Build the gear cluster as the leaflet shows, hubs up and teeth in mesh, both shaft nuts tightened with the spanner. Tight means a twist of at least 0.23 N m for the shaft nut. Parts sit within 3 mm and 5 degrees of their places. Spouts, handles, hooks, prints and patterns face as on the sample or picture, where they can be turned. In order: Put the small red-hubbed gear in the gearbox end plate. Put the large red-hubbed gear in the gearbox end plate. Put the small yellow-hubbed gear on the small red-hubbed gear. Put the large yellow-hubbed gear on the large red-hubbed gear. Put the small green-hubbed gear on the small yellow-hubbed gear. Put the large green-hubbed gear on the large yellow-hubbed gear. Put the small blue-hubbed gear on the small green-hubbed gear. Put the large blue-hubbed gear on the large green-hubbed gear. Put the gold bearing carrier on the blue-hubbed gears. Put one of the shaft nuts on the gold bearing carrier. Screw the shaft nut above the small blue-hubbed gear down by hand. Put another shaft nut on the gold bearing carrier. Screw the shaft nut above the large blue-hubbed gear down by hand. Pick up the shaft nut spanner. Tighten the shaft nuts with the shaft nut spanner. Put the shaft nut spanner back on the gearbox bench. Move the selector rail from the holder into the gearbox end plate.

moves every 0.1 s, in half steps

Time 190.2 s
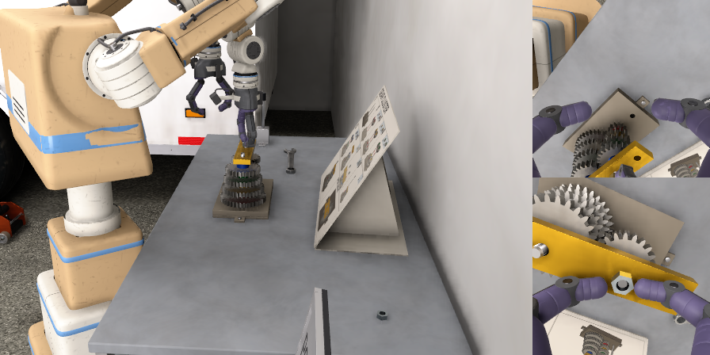C521 R486610580500600500463500593021t500481629i500518630e491517529 L462598614500600499576500565048t500533630i500468631e418508642

R499496499500378500500t500499501
R497498497500378500500e482478502
R499498499500380500500
R497498497500380500500
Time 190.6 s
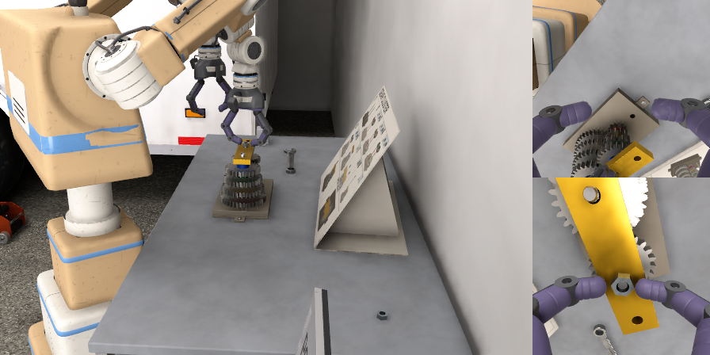C521 R486610580500600500405500530023t500480630i500519630e487512530 L462598613500600499576501565048t500533630i500468631e418508642

R499496499500378500500
R499496499500380500500
R499498499500380500500
R499498499500380500500e499500501
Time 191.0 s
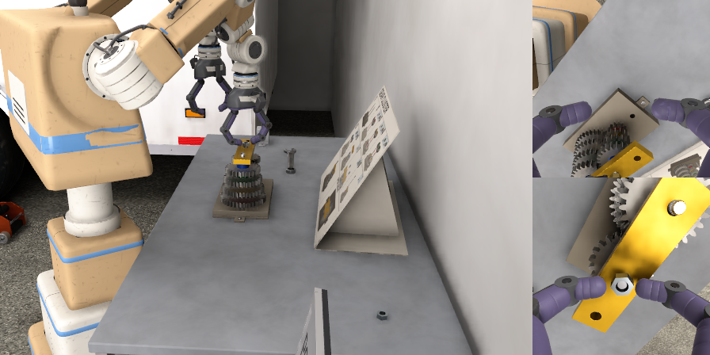C521 R486610580500600500415500447023t500480630i500519630e484509531 L462598614500600499576501565048t500533630i500468631e418508642

R497498497500378500500
R499498499500378500500e501502501
R499496499500380500500e504506501
R499496499500380500500e506506500
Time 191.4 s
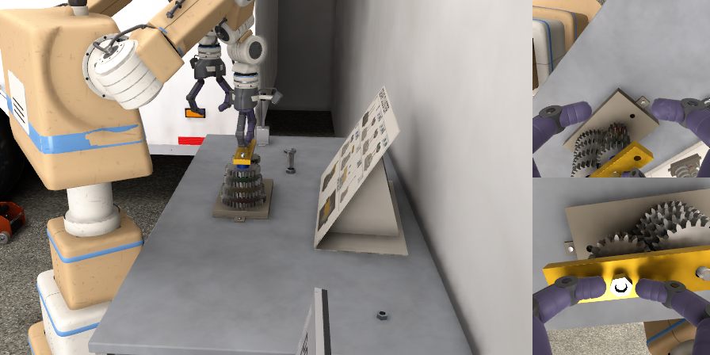C521 R486609580500600500488500401023t500480630i500519630e484509531 L462598614500600499576501565048t500533630i500468630e418508642

R497498497500380500500e501502501
R497498497500380500500e501504501
R499498499500380500500e503506503
R499498499500380500500
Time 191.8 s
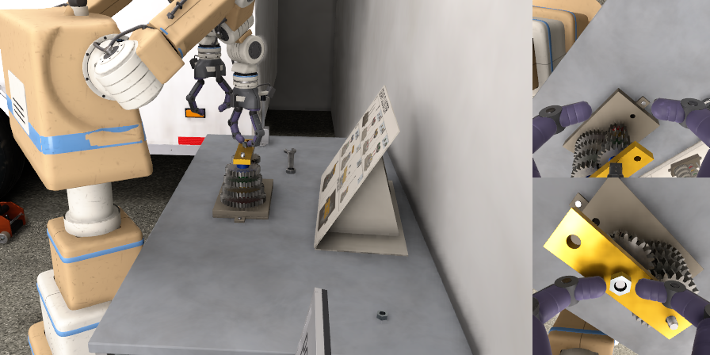C521 R486609580500600499568500427023t500480630i500519630e484509531 L462598614500600499576501565048t500533630i500468631e418508642

R499498499500378500500e499502504
R499498499500378500500
R499498499500388500500
R497496497500430500500
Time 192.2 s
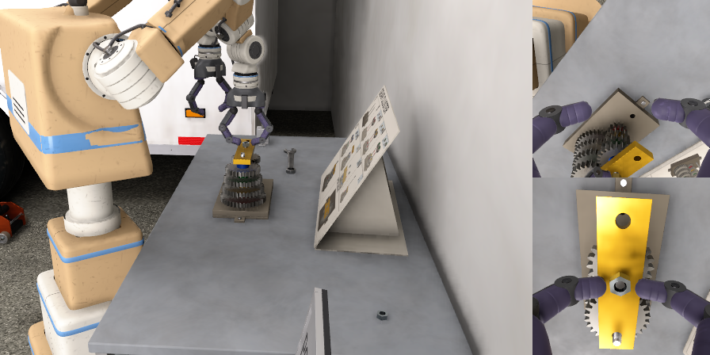C521 R486610580500600499600500503023t500480630i500519630e482508531 L462598614500600499576501565048t500533630i500468631e418508642

R497496497500470500500
hold
hold
R499498499t500506500i500496500
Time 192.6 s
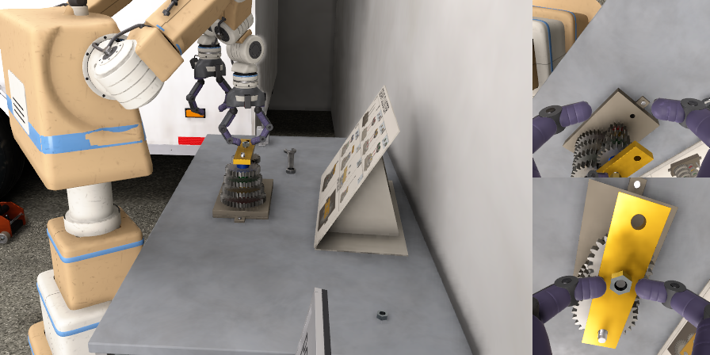C521 R486609580500600499599500516022t500480630i500519630e482507531 L462598614500600499576501565048t500533630i500468631e418508642

R499498499500502500500
Ri500496500
R499498499500506500500t500498500i500496500
R499498499500514500500i500496501
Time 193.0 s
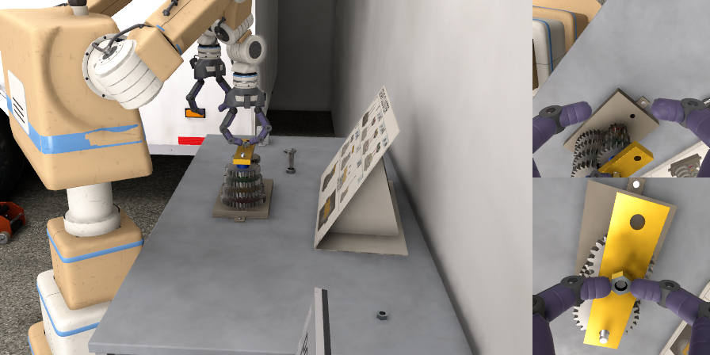C521 R486609580500600499599500513015t500483630i500515630e482507532 L462598614500600499576500565048t500533630i500468631e418508642

R499498499500530500500t500500499i500499500
R499498499500566500500t500504498i500496497
R497498497501600499500t500506497i500493495
R497498497501616499500t500506497i500491495
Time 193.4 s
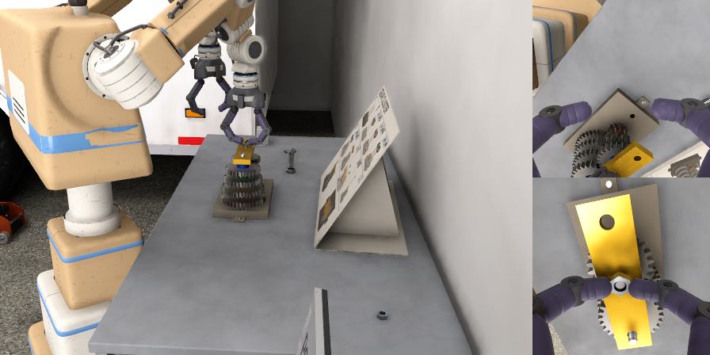C521 R486609580500600500592499461012t500484629i500514630e484509531 L462598614500600499576501565048t500533630i500468631e418508642

R497498497500620500500
R499498499500622500500t500506498i500490496
R499498499500620500500
R499498499500622500500i500490495
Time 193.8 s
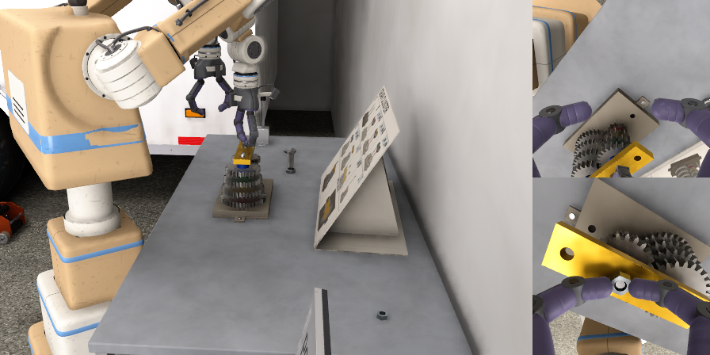C521 R486609580500600500528500404012t500485630i500514630e489514530 L462598613500600499576500565048t500533630i500468631e418508642

R499500499500622500500t500506497
R499500499500624500500
R499500499500624500500e511520500
R499500499500622500500
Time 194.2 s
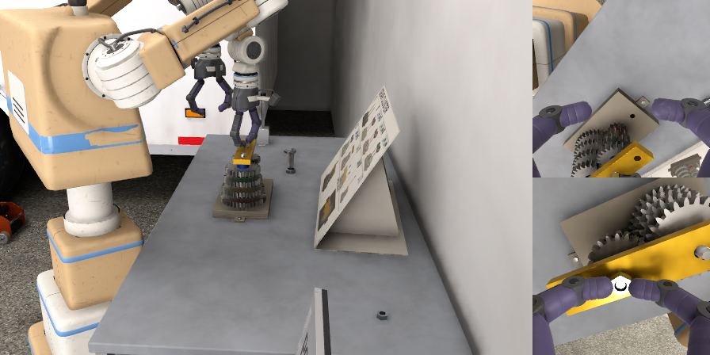C521 R486609580500600500444500417012t500485630i500514630e493519529 L462598613500600499576501565048t500533630i500468631e418508642

R499500499500622500500
R500500497500624500500e504512504
R500500497500624500500e499502504
R500500497499620499500e496498504
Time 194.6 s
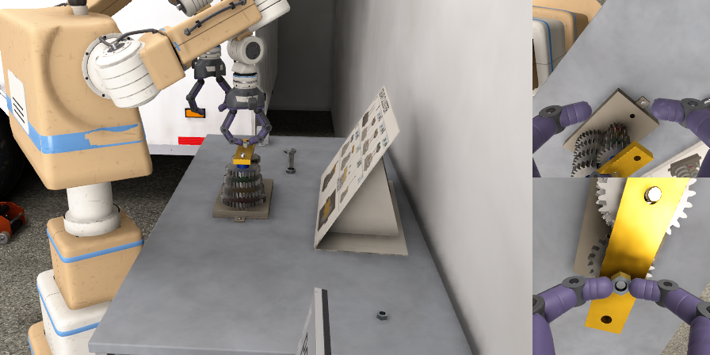C521 R486609580500600501400500491012t500485629i500514630e494521529 L462598614500600499576500565048t500533630i500468630e418508642

R500500497500622500500
R500500497500624500500e500504503
R500500497500620500500e496498504
R500500497500620500500e496498504
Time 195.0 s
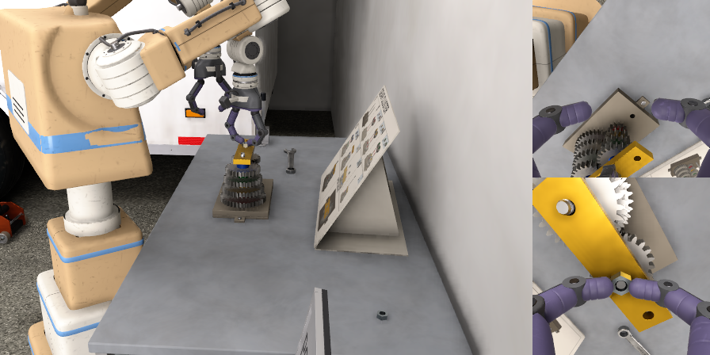C521 R486610580501600500430500571012t500485629i500514630e494521529 L462598614500600499576501565048t500533630i500468631e418508642

R500500497500622500500e499500501
R500500497500622500500
R500500497500620500500e499502504
R500500497500622500500
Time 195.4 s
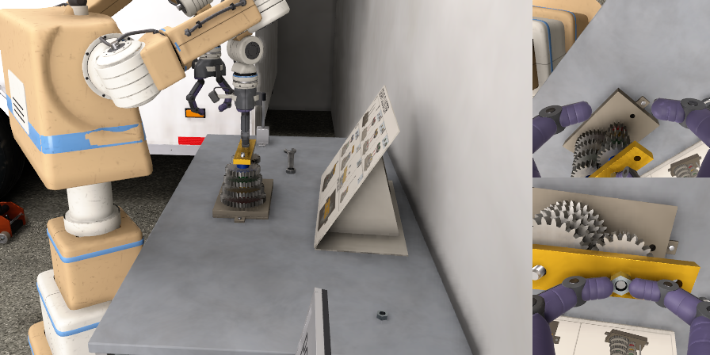C521 R486610580501600500510500600011t500486629i500514630e494521529 L462598614500600499576501565048t500533630i500468631e418508642

R500498497500614500500e503510503
R500500497500574500500
R499500499500528500500
hold
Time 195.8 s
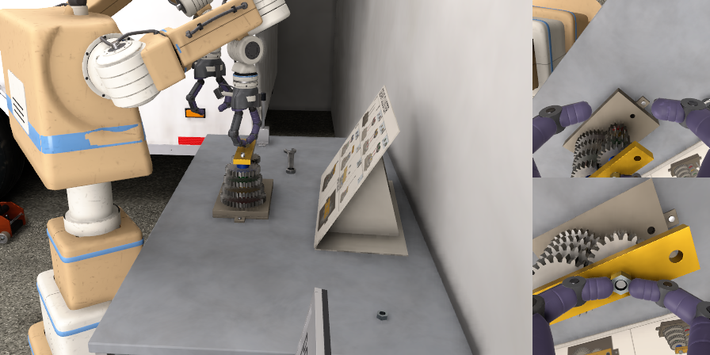C521 R486610580500600499552500585011t500485629i500514630e494523530 L462598614500600499576501565048t500533630i500468631e418508642

hold
R500500497501496499500t500504498i500492496
R500500497501494499500t500501499i500497499
R499498499500484500500t500499500i500501500
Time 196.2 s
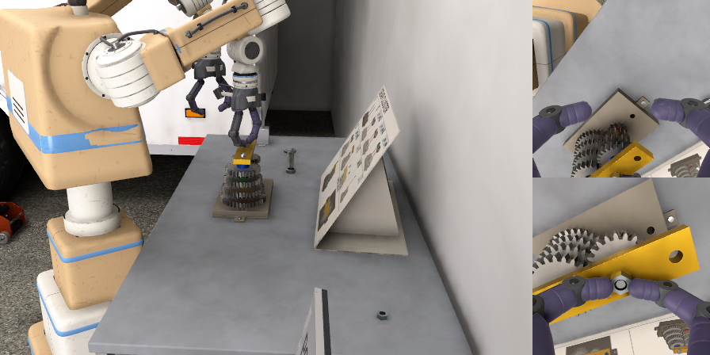C521 R486610580501600500550500587012t500485629i500514630e494523529 L462598614500600499576501565048t500533630i500468631e418508642

R497498497500470500500t500497500i500503500
R497500497500434500500t500495501i500505500
R497498497500398500500t500496500
R499496499500382500500t500498500e486476500
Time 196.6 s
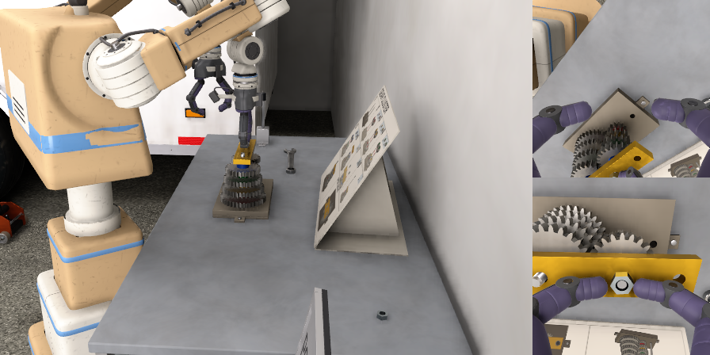C521 R486610580501600500497500600021t500480629i500518630e493521529 L462598614500600499576501565048t500533630i500468631e418508642

R499496499500378500500
R499498499500380500500i500501500
R497498497500380500500t500500501
R499498499500380500500e483476503
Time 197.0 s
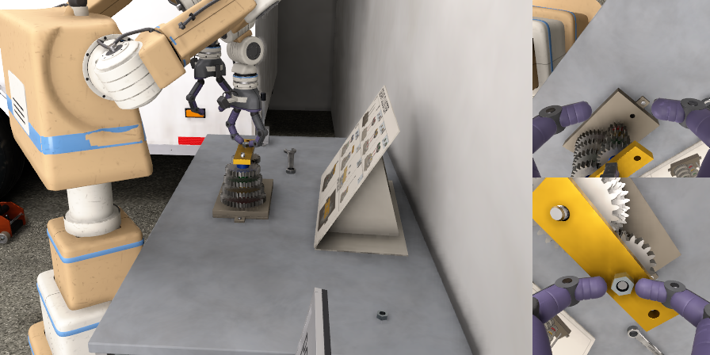C521 R486610580501600500421500562022t500480630i500519630e491516529 L462598614500600499576501565048t500533630i500468631e418508642

R499496499500378500500
R499496499500380500500
R497498497500380500500
R499498499500378500500
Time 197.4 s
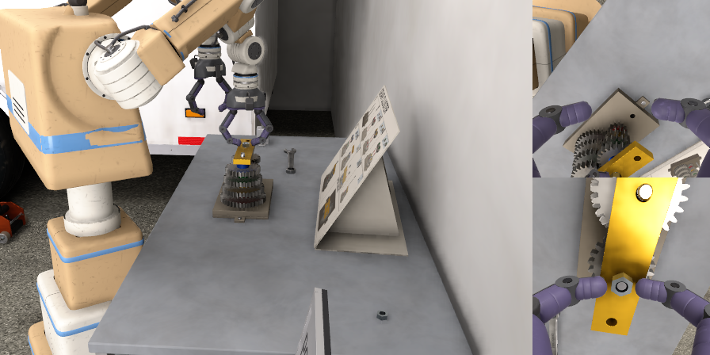C521 R486610580500600500402500479022t500480630i500519630e487511530 L462598614500600499576501565048t500533630i500468631e418508642

R499498499500380500500
R499498499500380500500
R499496499500376500500e494498503
R497496497500378500500e503504500
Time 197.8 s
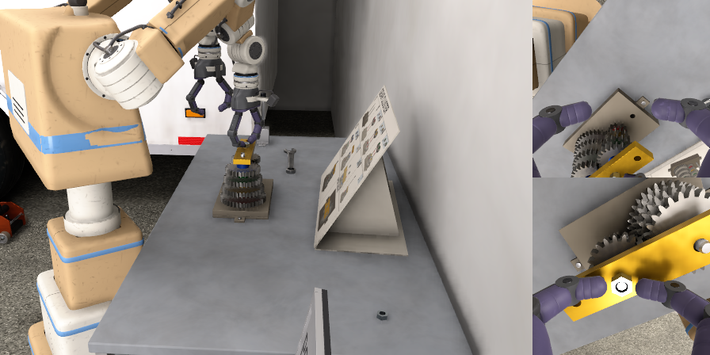C521 R486610580500600500454500411022t500480630i500519630e484509531 L462598614500600499576501565048t500533630i500468631e418508642

R497498497500380500500
R499498499500378500500e500502503
R499498499500378500500e503506503
R499498499500380500500e501504501
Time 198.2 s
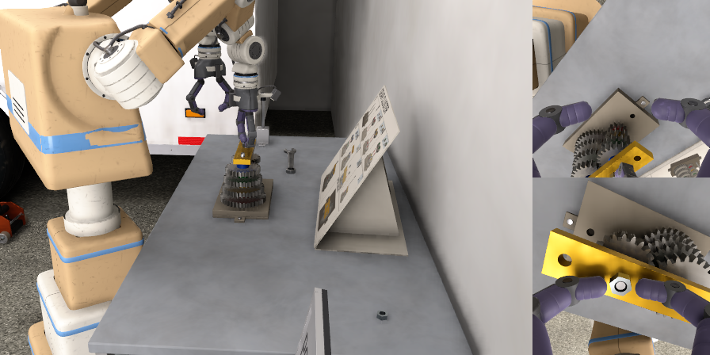C521 R486610580500600499539499408022t500480630i500519630e484509531 L462598614500600499576501565048t500533630i500468631e418508642

R499498499500380500500e501504501
R499498499500382500500e503504500
R499498499500378500500e500502503
R497498497500376500500e500502503
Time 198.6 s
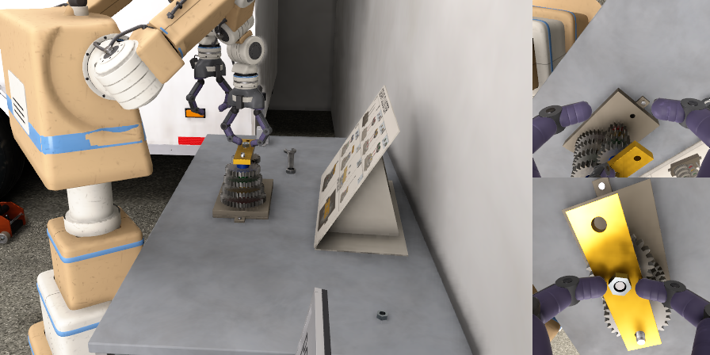C521 R486610580500600499596499471022t500480630i500519630e484509531 L462598614500600499576501565048t500533630i500468631e418508642

R497496497500384500500
R499498499500428500500
hold
R499498499500496500500
